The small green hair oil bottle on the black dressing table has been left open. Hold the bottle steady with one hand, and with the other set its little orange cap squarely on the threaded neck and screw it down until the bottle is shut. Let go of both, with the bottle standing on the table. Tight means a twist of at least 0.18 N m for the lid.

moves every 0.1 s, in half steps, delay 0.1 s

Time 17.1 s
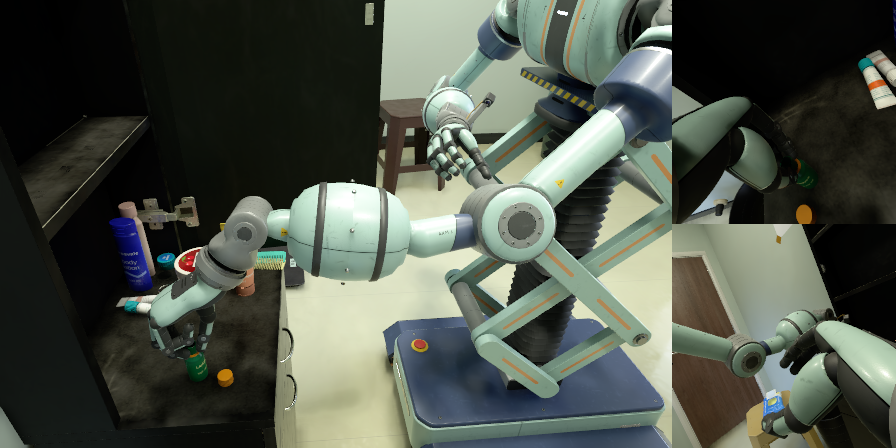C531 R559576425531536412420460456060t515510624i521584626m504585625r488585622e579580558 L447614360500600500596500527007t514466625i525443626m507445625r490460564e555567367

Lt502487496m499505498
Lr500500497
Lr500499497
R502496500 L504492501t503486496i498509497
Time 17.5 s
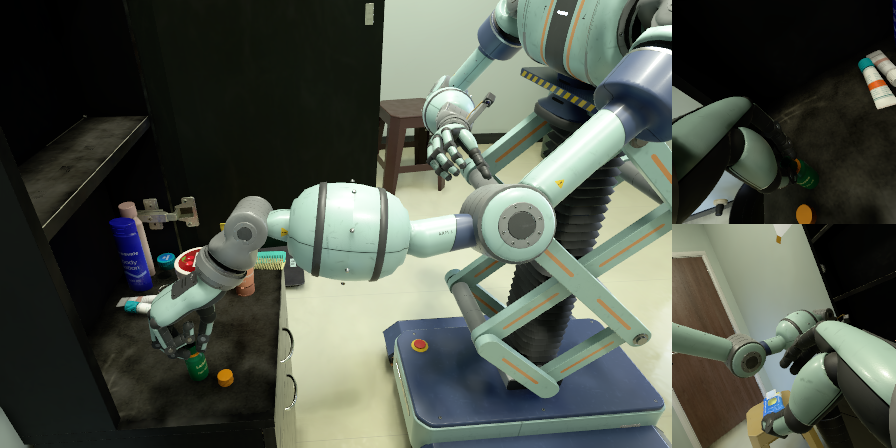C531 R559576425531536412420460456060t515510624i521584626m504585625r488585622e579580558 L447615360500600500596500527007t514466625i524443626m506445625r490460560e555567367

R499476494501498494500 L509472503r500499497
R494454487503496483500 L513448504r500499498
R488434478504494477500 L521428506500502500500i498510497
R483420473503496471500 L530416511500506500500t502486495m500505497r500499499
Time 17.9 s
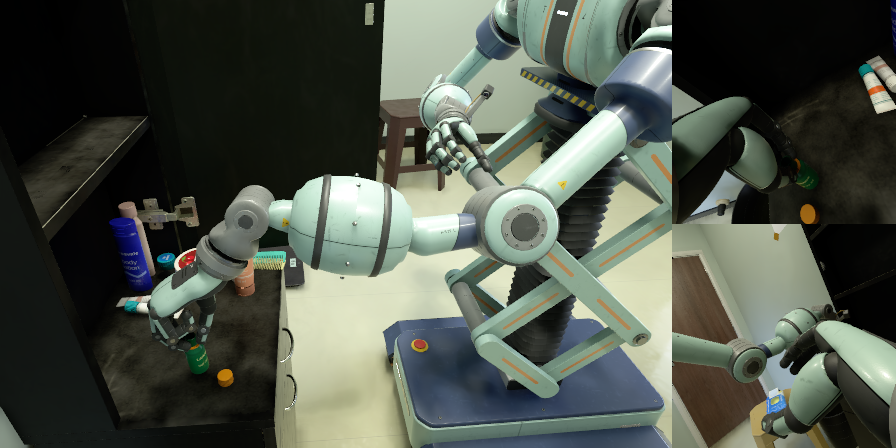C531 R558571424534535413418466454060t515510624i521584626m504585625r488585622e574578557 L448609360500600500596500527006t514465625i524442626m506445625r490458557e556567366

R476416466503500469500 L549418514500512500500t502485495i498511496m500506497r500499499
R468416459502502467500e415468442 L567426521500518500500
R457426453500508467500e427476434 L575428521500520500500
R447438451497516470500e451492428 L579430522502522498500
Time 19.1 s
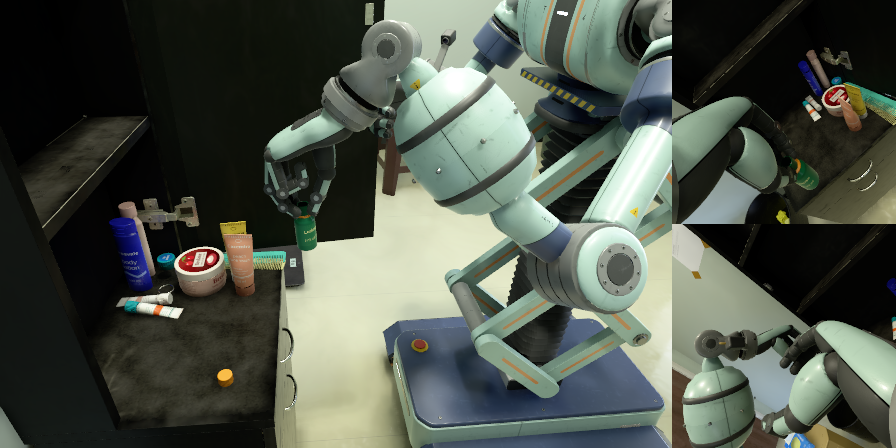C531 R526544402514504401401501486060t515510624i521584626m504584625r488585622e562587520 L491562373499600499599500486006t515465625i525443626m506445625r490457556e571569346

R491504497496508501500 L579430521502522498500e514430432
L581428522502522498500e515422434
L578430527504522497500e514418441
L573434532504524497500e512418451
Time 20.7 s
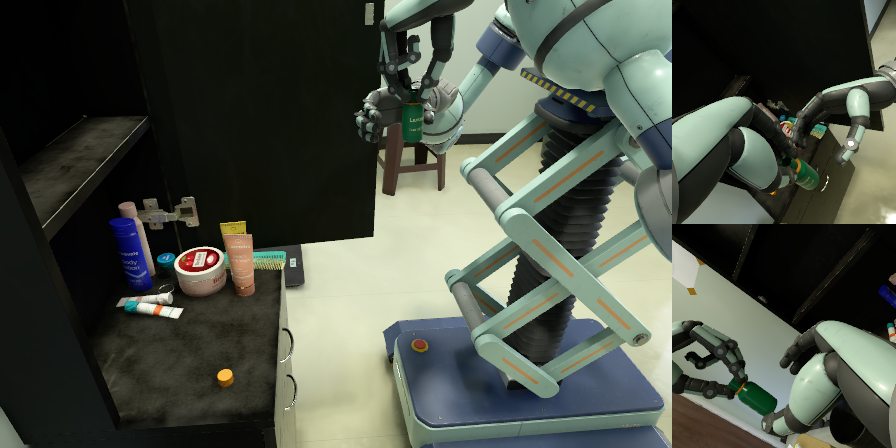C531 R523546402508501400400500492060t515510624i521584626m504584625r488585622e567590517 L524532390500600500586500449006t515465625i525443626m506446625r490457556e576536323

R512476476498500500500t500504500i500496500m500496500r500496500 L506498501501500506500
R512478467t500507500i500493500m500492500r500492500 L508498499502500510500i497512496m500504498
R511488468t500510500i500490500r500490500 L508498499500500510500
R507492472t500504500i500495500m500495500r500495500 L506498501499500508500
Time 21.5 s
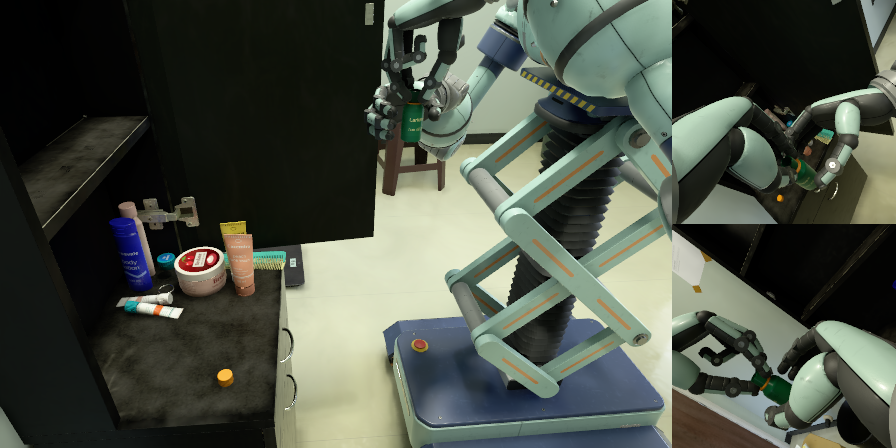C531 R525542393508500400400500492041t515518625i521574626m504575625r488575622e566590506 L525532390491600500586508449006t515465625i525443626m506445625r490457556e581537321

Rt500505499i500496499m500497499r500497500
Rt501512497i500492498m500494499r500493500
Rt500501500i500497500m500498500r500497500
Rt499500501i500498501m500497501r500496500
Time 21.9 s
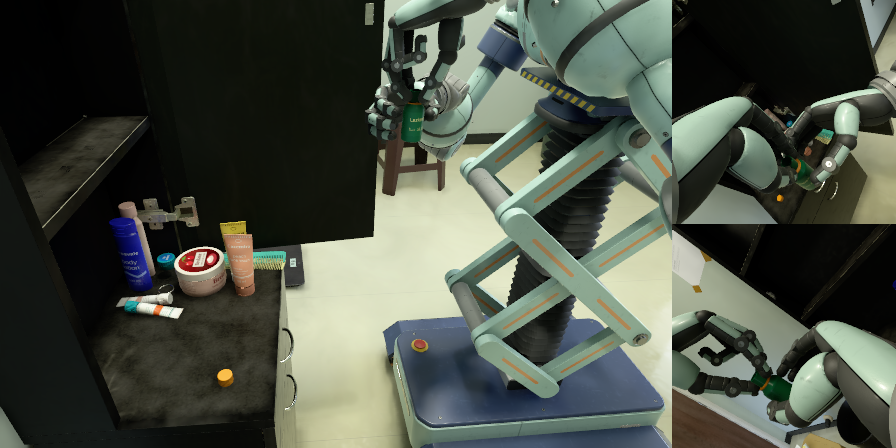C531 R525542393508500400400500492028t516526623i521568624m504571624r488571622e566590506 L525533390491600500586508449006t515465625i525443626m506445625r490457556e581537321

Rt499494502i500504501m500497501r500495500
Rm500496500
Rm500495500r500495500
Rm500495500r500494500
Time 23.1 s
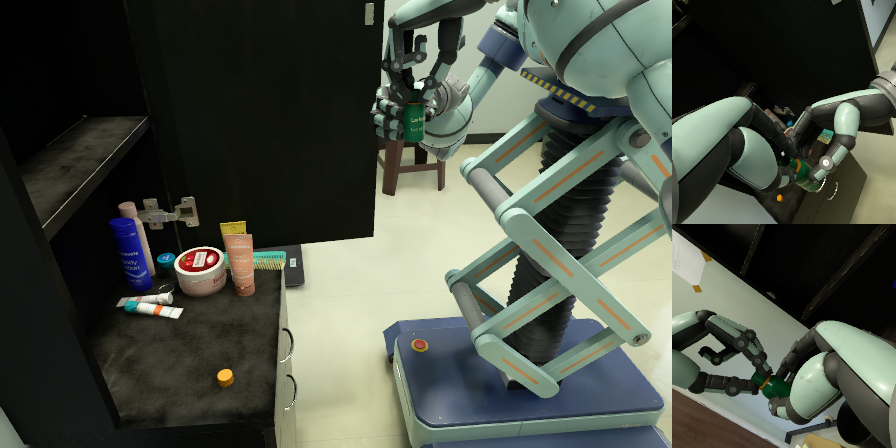C531 R525542393508500400400500492020t515529624i520564624m504563625r487562621e566590506 L525532390492600500586508449006t515465624i525443626m506445625r490457556e580537321

Rr501494498
hold
Rt502527490
Lt503489497i498510497m500504499
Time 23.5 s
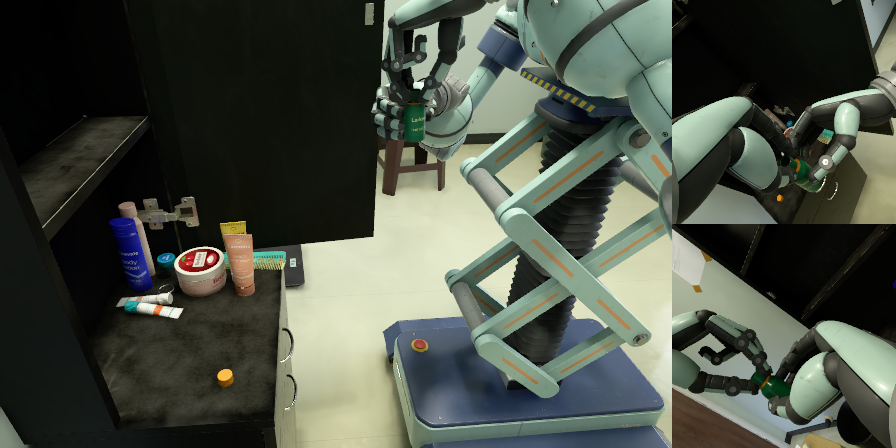C531 R525542393508500400400500492019t516529624i521563624m504562625r488560621e566590506 L525532390492600500586507449006t515465624i524442627m506445625r490457556e580537321

Lt501496499i499503499m500501500
Lt500501500i500499500m500500499
Lm500500499
Lt500501500m500499500
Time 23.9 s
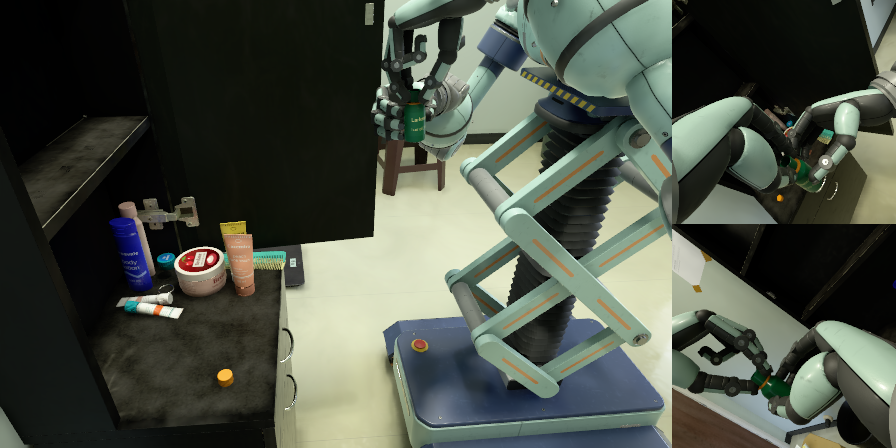C531 R525542393508500400400500492019t516529624i521563624m504562625r488560621e566590506 L525532390492600500586507449008t514465625i524441627m507444626r490457556e580537321

Lt501501500i499500500m500499500
Lt501503500i499498500m500497500
Lt501506500i500491499m500492499r500501503
Lt500508500i500487499m500488499r500501505
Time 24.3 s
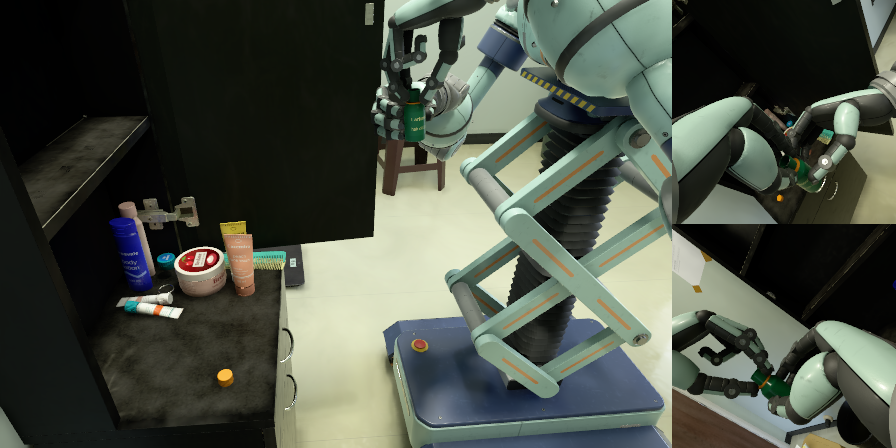C531 R525542393508500400400500492019t516529624i521563624m504562625r488559621e566590506 L525532390491600500586508449012t515467625i523439627m506442626r490457556e581537321

Lt500505500i500492498m500489499r500501506
Rt499527490r500497499 Li500499499m500496500r500501506
Li500503500m500501501r500501505
L502494500t500503500i500501500m500500501r500501504
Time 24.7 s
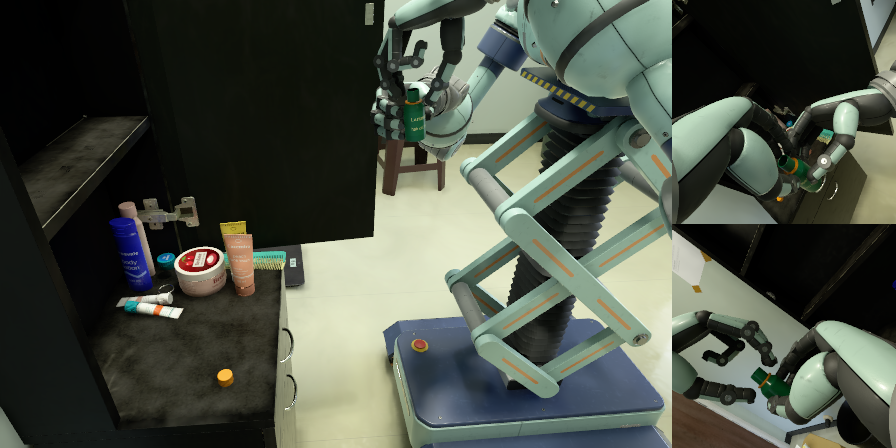C531 R525542393508500400400500492019t517529624i521563624m504562625r488559621e566590506 L525533390492600500586508449029t515474625i523430625m507430625r490459562e581537321

L502472500t500506500i500496500m500496500
L496452499500496500500t500506500i500494500m500494500
L471456487500486500500
L446472473500476498500i500498500
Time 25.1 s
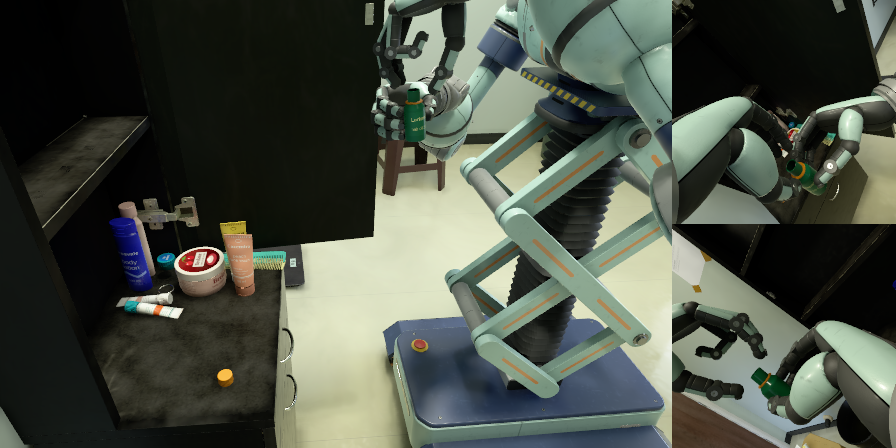C531 R525542393508500400400500492019t516529624i521563624m504562625r488559621e566590506 L524527390491600500586508450036t515479625i524428625m507428625r490460566e577534322

L431494464502470498500
L426516460502468498500
L437548465500472498500
L448576473500478498500
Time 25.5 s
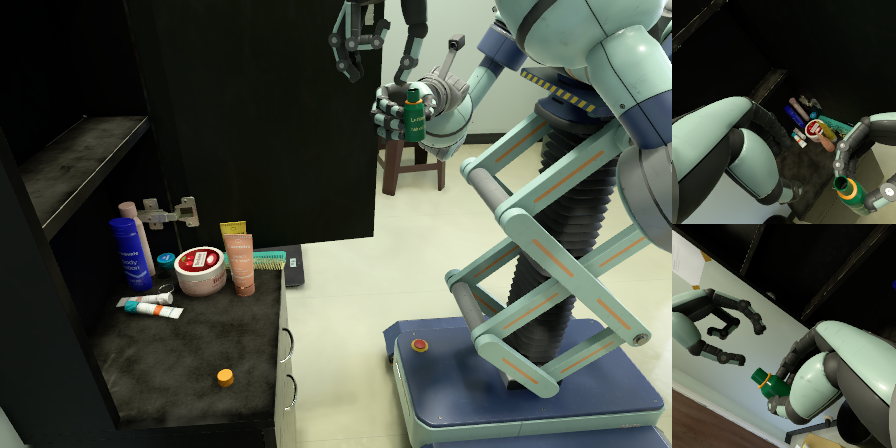C531 R525542393508500400400500492019t516529624i521563624m504562625r488559621e566590506 L510526383494600500595506469039t515480624i524426625m507425625r490460566e572533324

L455590475500482500500
L457590475500482500500
Rt498527490 L459590475500482500500
L459588477500482500500
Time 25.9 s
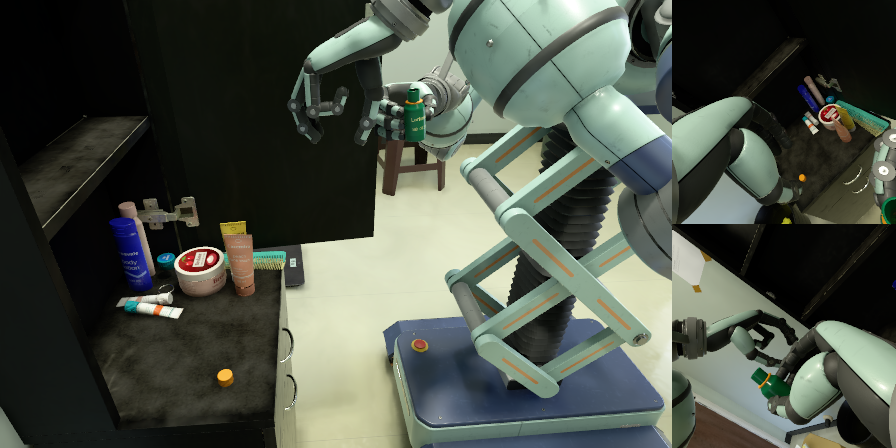C531 R525542393508500400400500492019t516529624i521563624m504562625r488559621e566590506 L499544377496600499599504484040t515480624i524426625m507425625r490460566e576540324

Rt502530489i500487496m500490496 L457590477500482500500
L457590475500484500500
L457588475500484500500
L457588477500482500500
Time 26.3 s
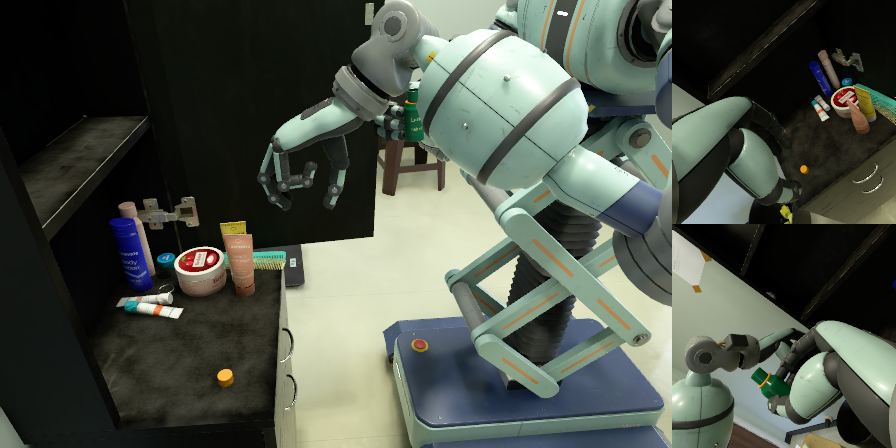C531 R525542393508500400400500492019t517529624i521564624m504562625r488559621e566590506 L489563372497600499600503497040t515480624i524426625m507425625r490460566e578548326

L457588477500482500500
L457586477500482498500
L457586475500482498500
L457588477500484500500
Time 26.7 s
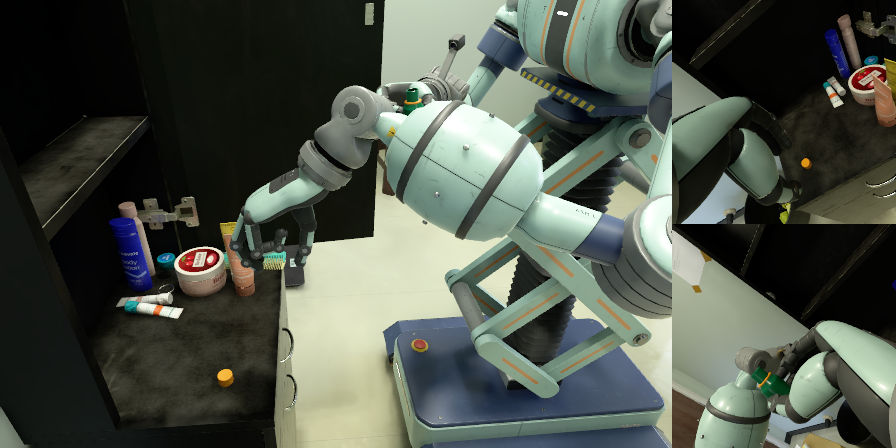C531 R525542393508500400400500492019t517530624i521564624m504562625r488559621e566590506 L479583366499600499599501510040t515480624i524426625m507425625r490460566e576555331

L457586477500484500500
L459582477500484500500
L464574482500488502500
L470566489500494502500
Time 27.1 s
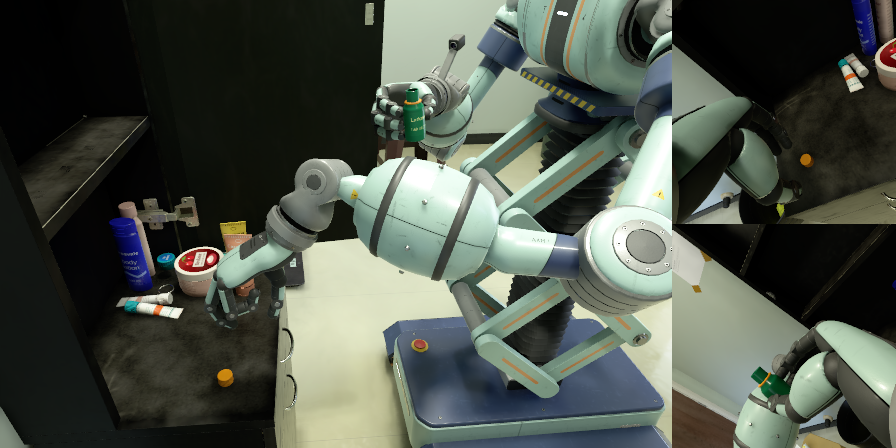C531 R525542393508500400400500492019t517530624i521564624m504562625r488559621e566590506 L469602361500600500598500522040t515480624i524426625m507425625r490460566e572562339

L477552494
L483536495
L491518497
hold
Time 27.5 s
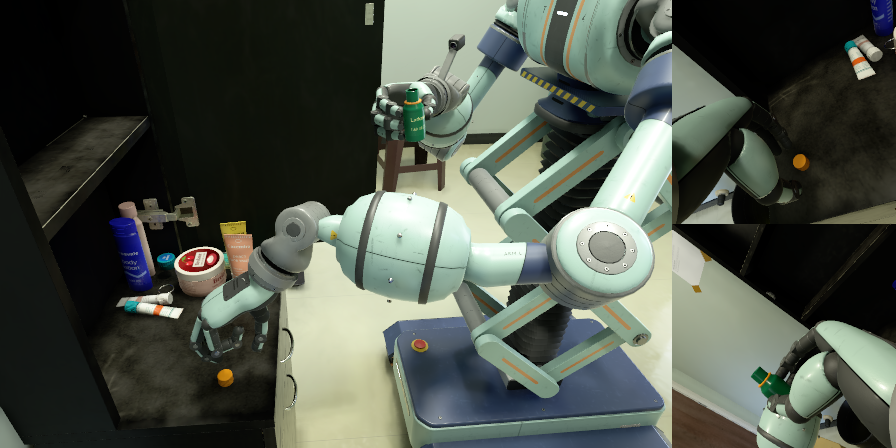C531 R525542393508500400400500492019t517530624i521564624m504562625r488559621e566590506 L463615359500600500597500525040t515480624i524426625m507425625r490460566e569565345

hold
hold
L489508498t500498500i500502500m500502500
L477520494t500497500i500501500m500501500
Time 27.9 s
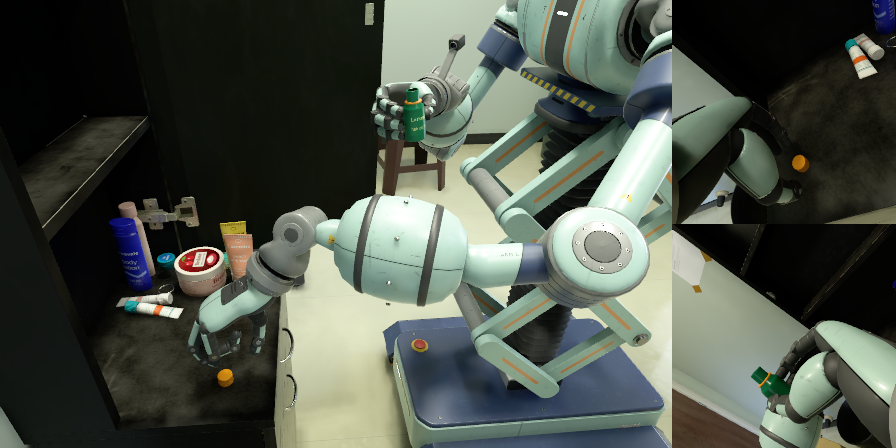C531 R525542393508500400400500492019t517530624i521564624m504562625r488559621e566590506 L462615359500600500597500525040t515480624i524426625m507425625r490460566e569565345

L477526494t501492499i500503500m500504499r500500499
L483528495t500499500i500501500m500501500r500501500
L493530497t500495499i500503499m500503499r500500499
L500528500t500503500i500501500m500500501r500500501
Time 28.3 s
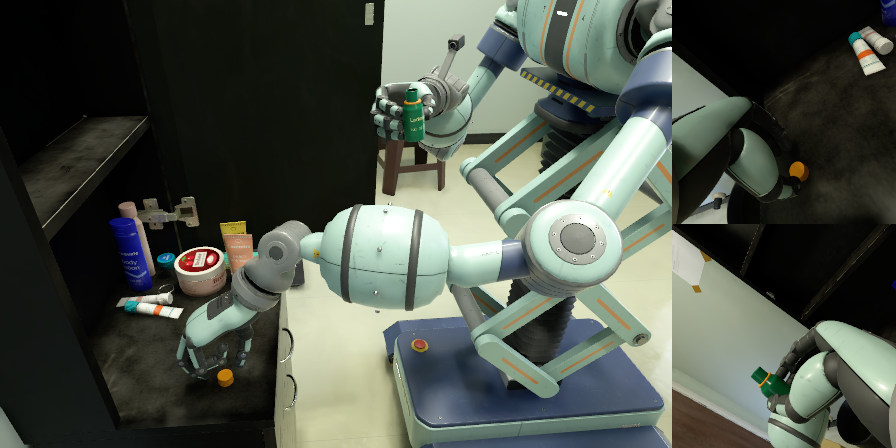C531 R525542393508500400400500492019t517530624i521564624m504562625r488559621e566590506 L457621358500600500597500525032t515475624i524428625m506428625r490460566e564565350

L504524499
L504516501
L504508501
hold
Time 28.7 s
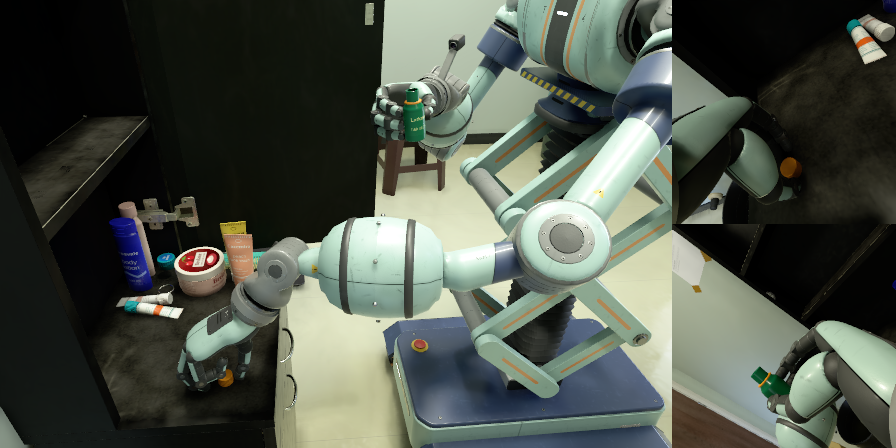C531 R525542393508500400400500492019t517530624i521564624m504562625r488559621e566590506 L457627357500600500597500525033t515477624i524429625m506429626r490460566e564567352

Li500499500
Lt500499500i500501500m500502499
Lt500496500i500505500m500506500
Lm500505500
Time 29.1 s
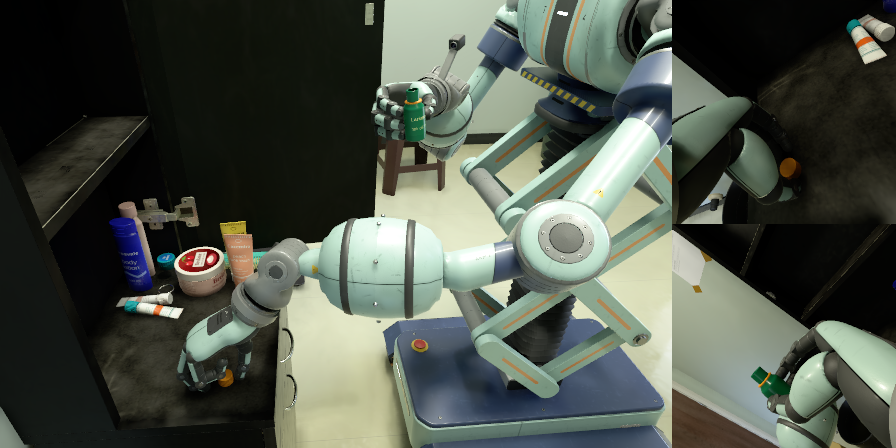C531 R525542393508500400400500492019t517530624i521564624m504562625r488559621e566590506 L457627357499600500597501525033t515478624i523429625m506429625r490460566e564567352

Li500505500m500505500
Lt500497500i500505500m500505500
L506502501t500497500i500505500m500505500
Lt500497500i500506500m500505500
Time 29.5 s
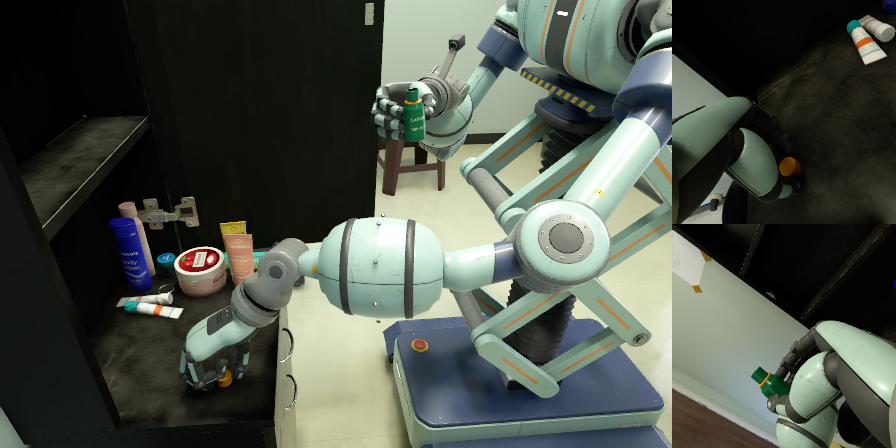C531 R525542393508500400400500492019t517530624i521564624m504562625r488559621e566590506 L456627358499600500597501525024t515474624i524433626m506436625r490460566e564567352

Lt500496500i500506500m500505500
Li500507499m500505500
Lt499501500i500507499m500501499
Lt499499500i500502499m500501499
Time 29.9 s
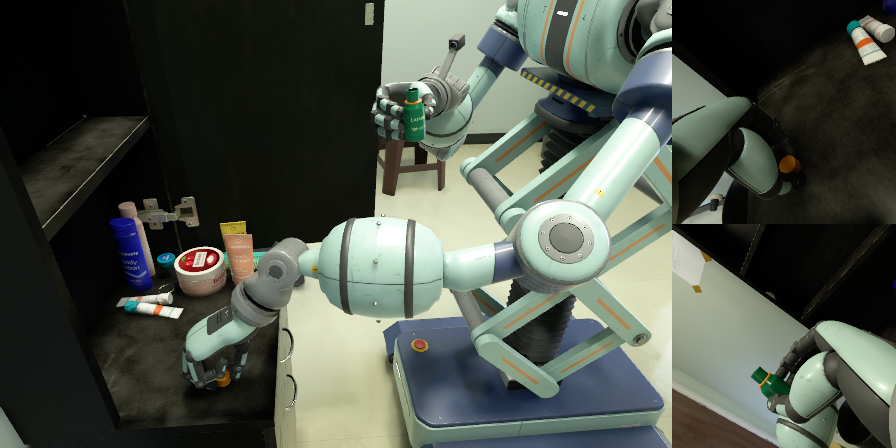C531 R525542393508500400400500492019t517530624i521564624m504562625r488559621e566590506 L456627358499600500597501525016t516471624i524439626m506441626r490460566e564567352

Lt500493498i499503499m500503498r500500499
Lt501487497i499505498m500506498r500500497
Lt502484496i498507498m499507498
Lr500500497
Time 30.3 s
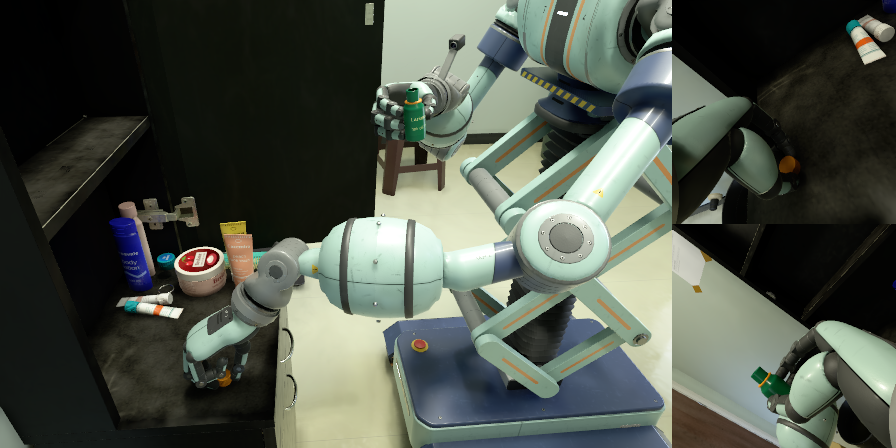C531 R525542393508500400400500492019t517530624i521564624m504562625r488559621e566590506 L457627358499600500597500525014t515471624i524440625m507442625r490460565e564567352

Lm499507497r500500497
Li499508498
Lr500500497
hold
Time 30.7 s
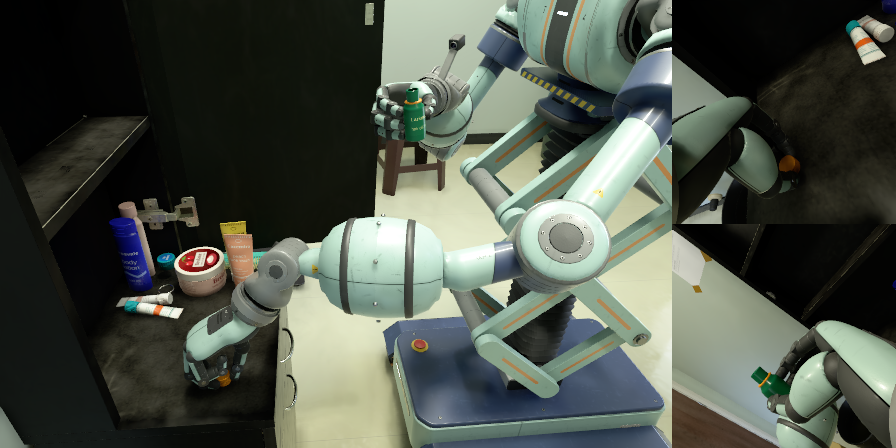C531 R525542393508500400400500492019t517530624i521564624m504562625r488559621e566590506 L457627358499600500597501525013t515470624i524440626m506443625r490460561e564567352

L506498501t501486496r500499497
L506478501e481484505
L504452501
L504424501500498500500m500506498r500499498
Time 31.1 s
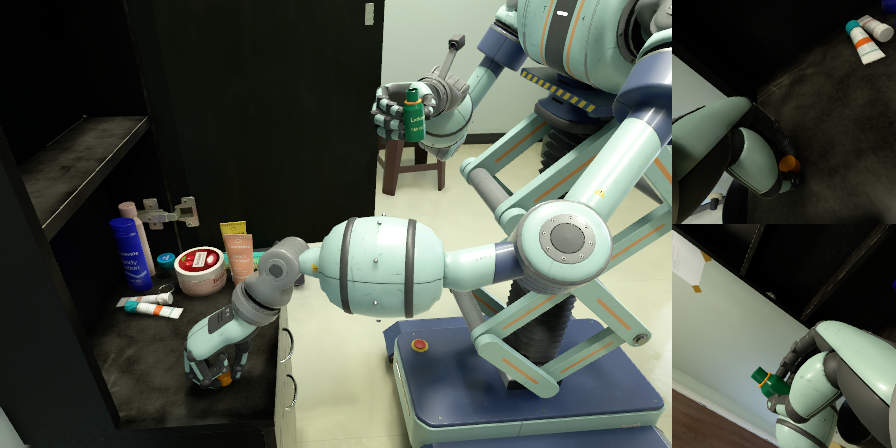C531 R525542393508500400400500492019t517530624i521564624m504562625r488559621e566590506 L457626358500600500597500525013t515470624i524441626m506443625r490459558e564566351

L513412506500496500500
L526408512500492500500
L540410517500486500500
L549410522500484500500
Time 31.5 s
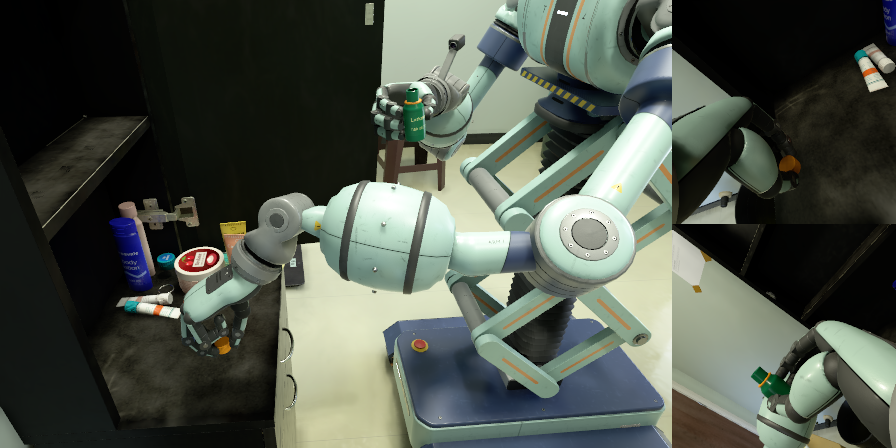C531 R525542393508500400400500492019t517530624i521564624m504562625r488559621e566590506 L459608359499600500596501528013t515470624i524441626m506443626r490458556e566562345

L551410525502484498500
L549410524502482498500
L549410524500482500500e485478495
L549410524500484500500
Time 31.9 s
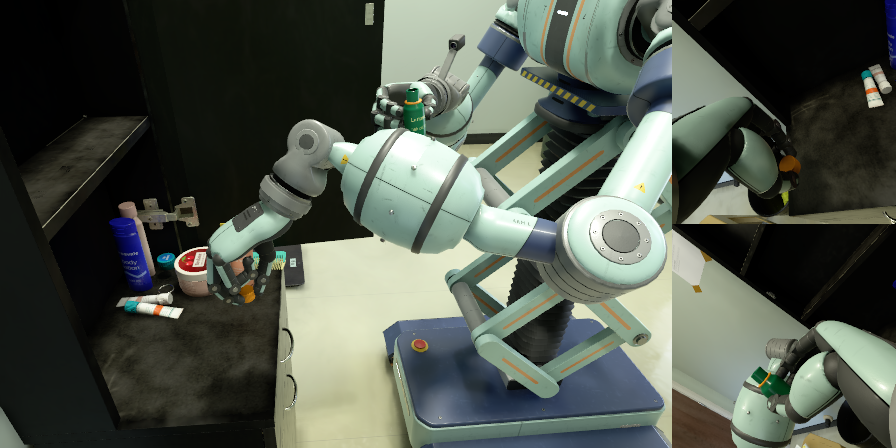C531 R525542393508500400400500492019t517530624i521564624m504562625r488559621e566590506 L469589364500600500592500540013t515470624i524441626m506443626r490458556e568560341

L549410524500484498500
L549408524500482498500
L549408526502482500500
L549410524502484500500e466470514
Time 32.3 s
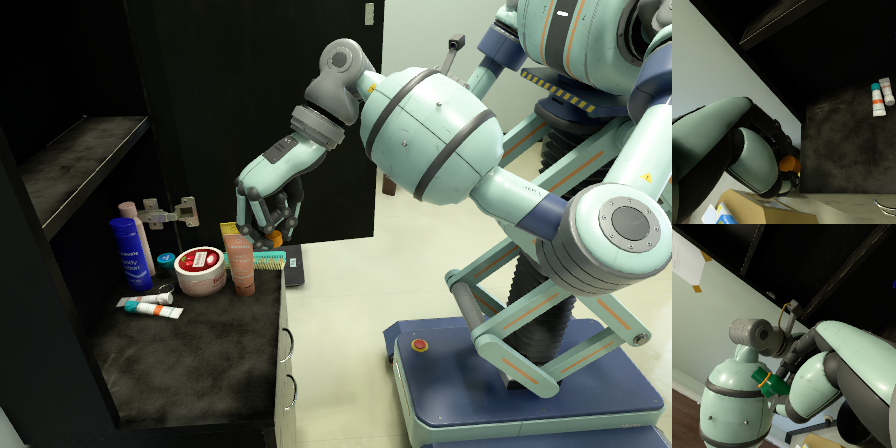C531 R525542393508500400400500492019t517530624i521564624m504562625r488559621e566590506 L480570369499600499586501551013t515470624i524441626m506443626r490458556e566555339

L549410524500484498500e465446500
L545414525500484498500e470404477
L542418521500484500500e481370463
L544420517502484500500e490356467
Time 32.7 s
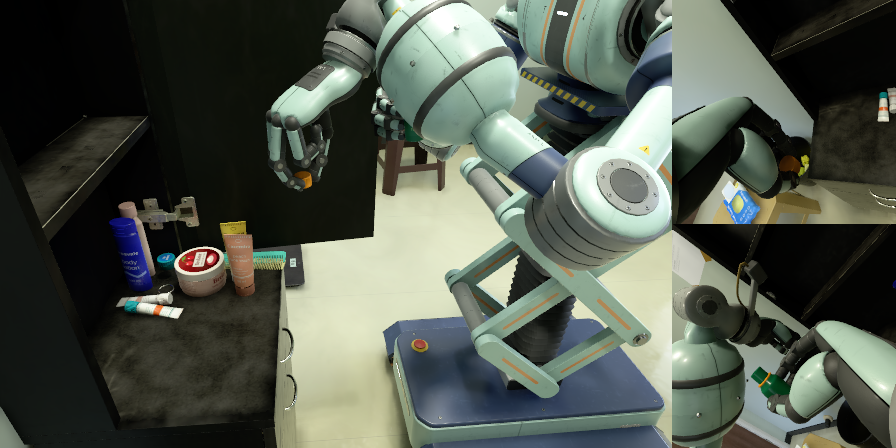C531 R525542393508500400400500492019t517530624i521564624m504562625r488559621e566590506 L490552374499600499580501561013t515470624i524441626m506443626r490458556e561542336

L544420517502484498500e495364481
Re491494504 L544420519502484498500e499372494
L544418521502484500500e505372503
L550422520502486500500e510384510
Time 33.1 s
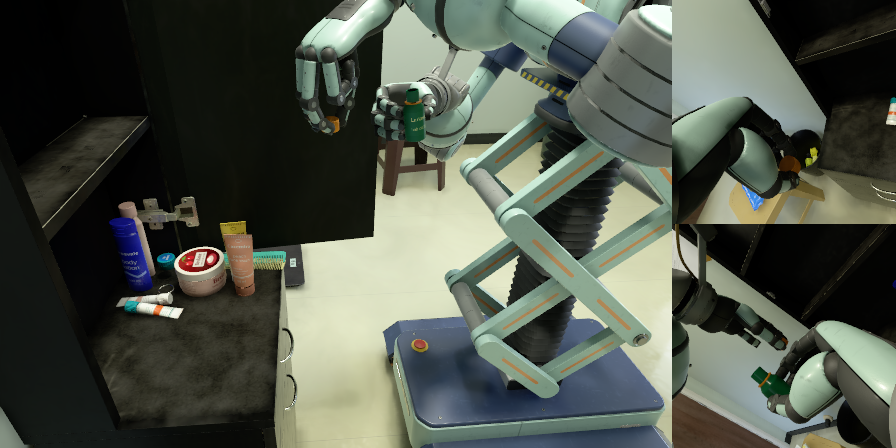C531 R525541393508500400400500492019t517530624i521564624m504562625r488559621e566590506 L499535378500600499572501569013t515470624i524441626m506443626r490458556e562512330

L562434528500488500500e513400514
L573454534500490500500e513420516
L573480536e510446512
L567500533e508464509
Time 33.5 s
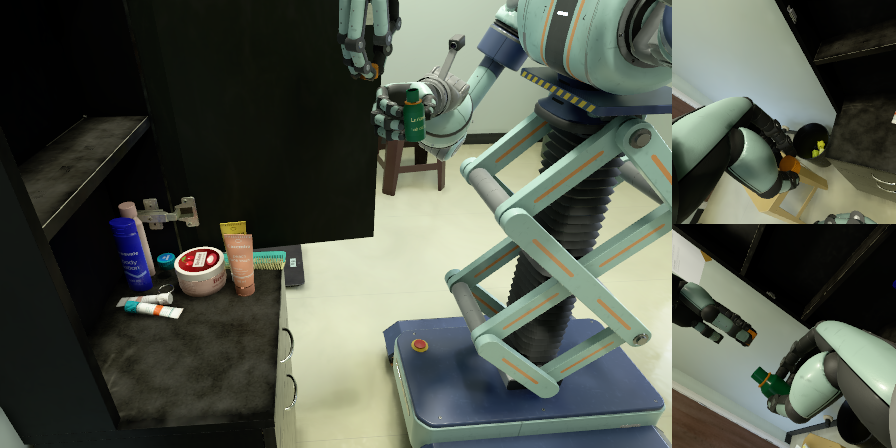C531 R525542393508500400400500492019t517530624i521564624m504562625r488559621e566590506 L511522384499600499565501576013t515470624i524441626m506443626r490458556e567490331

L554508527e504472509
L540508519e502478510
L522504510e497490507
Li498508497m500505497r500499499
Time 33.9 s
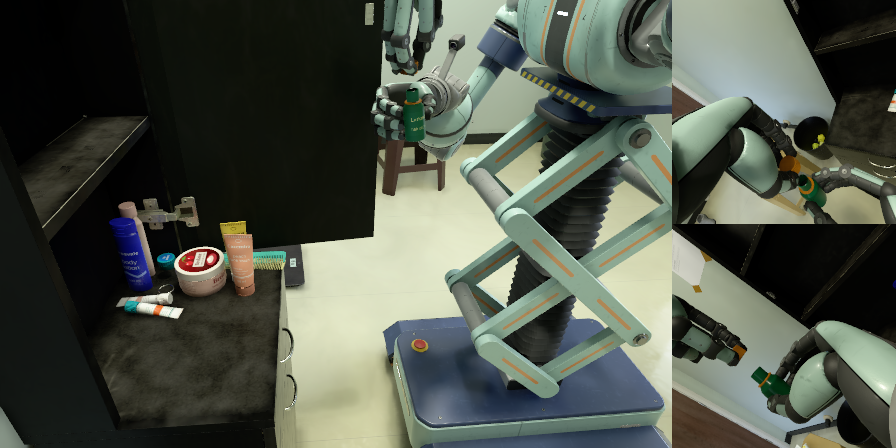C531 R525542393508500400400500492019t517530624i521564624m504562625r488559621e566590506 L523523389499600499565501576013t515470624i524441626m506443626r490458556e570482332

L502498502
hold
hold
hold
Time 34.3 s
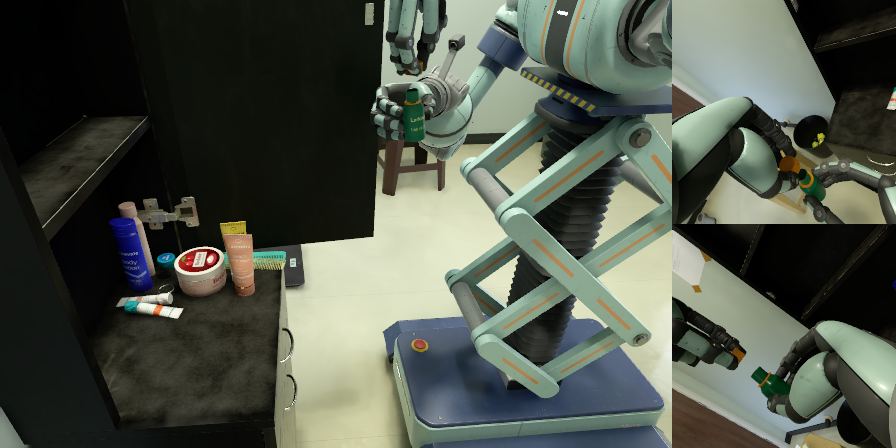C531 R525542393508500400400500492019t517530624i521564624m504562625r488559621e566590506 L523523390500600500565500576013t515470624i524441626m506443625r490457555e570481332

L505498503
hold
hold
hold
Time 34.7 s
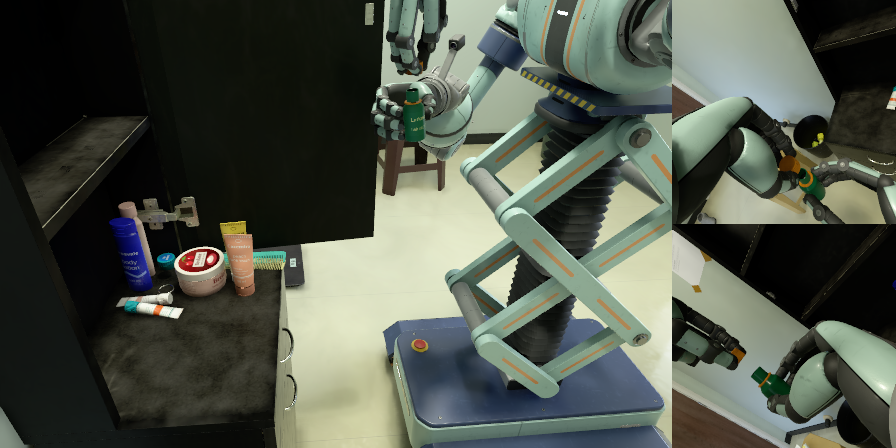C531 R525542393508500400400500492019t517530624i521564624m504562625r488559621e566590506 L524523390500600500565500576013t515470624i524441626m506443625r490457555e570481332

R502496500501500504500
R500494500501500508500
R498494500502500512500
R498494500500500514500
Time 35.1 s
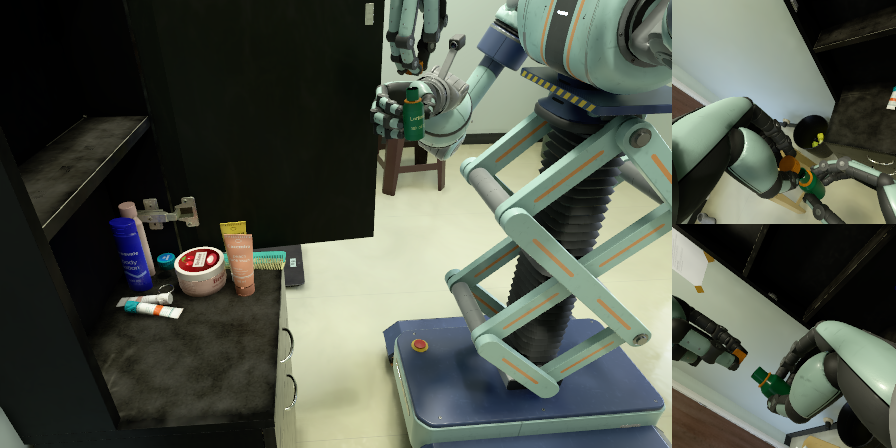C531 R525541393508500400400497492019t517530624i521564624m504562625r488559621e566590507 L524523390500600500565500576013t515470624i524441626m506443625r490457555e570481332

R498492500500500514500
R500492500502500512500
R500494500502500510500
R502496500
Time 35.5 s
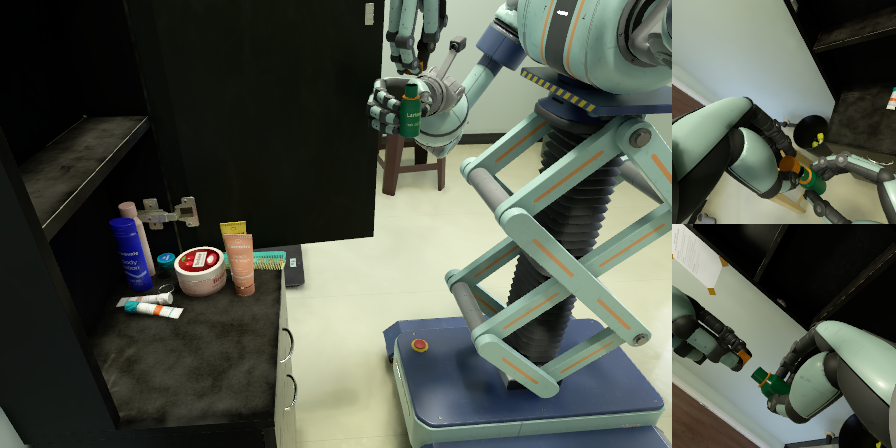C531 R524540393508502400401488492019t517530624i521564624m504562625r488559621e564589508 L524523390500600500565500576013t515470624i524441626m506443625r490457555e570481332

R502496502499500504500
hold
R502498500500500500500
hold
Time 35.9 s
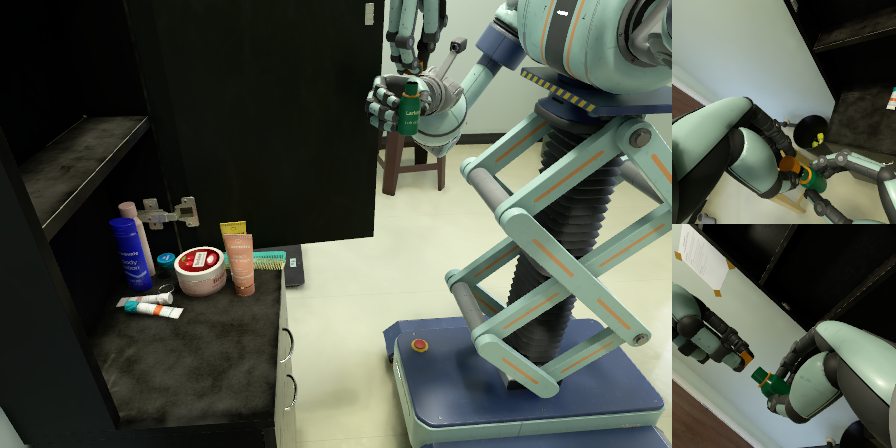C531 R523539393507502400402484492019t517530624i521564624m504562625r488559621e564589508 L524523390500600500565500576013t515470624i524441626m506443625r490457555e570481332

hold
R504500499 L502504502502500500500
Re485492507 L503510504e495502505
L502512502e497496505
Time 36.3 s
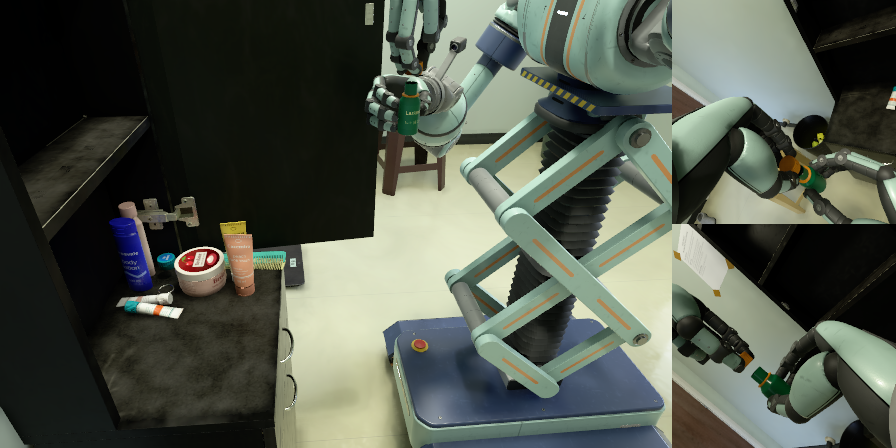C531 R523539393508502400402484492019t517530624i521564624m504562625r488559621e564588508 L523524390500600500565500576013t515470624i524441626m506443625r490457555e570481332

L502510502e497496505
L504510501e495498505
L504510501i498509497m500504499e495498505
L504508501e491502506
